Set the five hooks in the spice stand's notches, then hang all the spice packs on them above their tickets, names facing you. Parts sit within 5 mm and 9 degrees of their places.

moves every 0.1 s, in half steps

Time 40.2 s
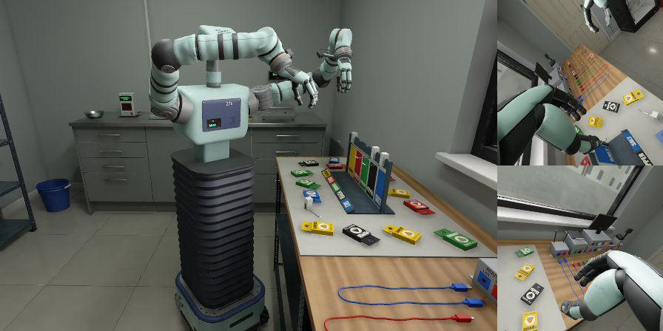C519 R540528466530594517554498416035t512516604i518563605m503563605e439496482 L586524526499600499497501600036t512485605i518437605m504437605e590517613

B472537421
B472535423
B473533427
B474532431
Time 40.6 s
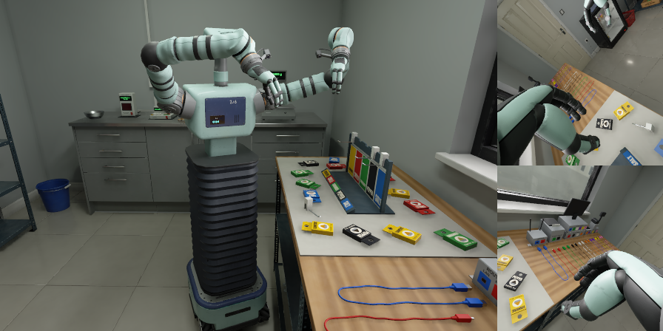C519 R518528470533594509533498405035t512516604i518563605m503563605e423496509 L577524518498600499521501598036t512485605i518437605m504437605e601517601

B476530434
B478528439
B479525444
B480523448
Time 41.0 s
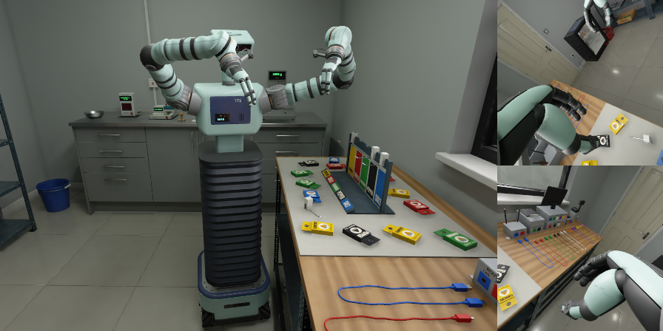C519 R501528476534594503514498401035t512516604i518563605m503563605e415496532 L568524512498600499539501592036t512485605i518437605m504437605e607517589

B483520454
B485518461
B487515467
B490512472
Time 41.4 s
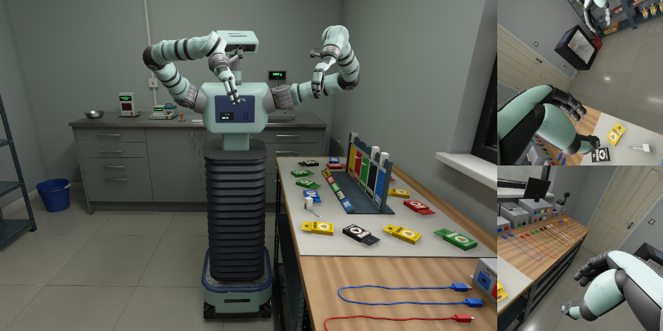C519 R490528482534594498502498400035t512516604i518563605m503563605e413496549 L561524509498600500550501586036t512485605i518437605m504437605e610517581

B492509479
R496498499 B494506486
B497503493
hold
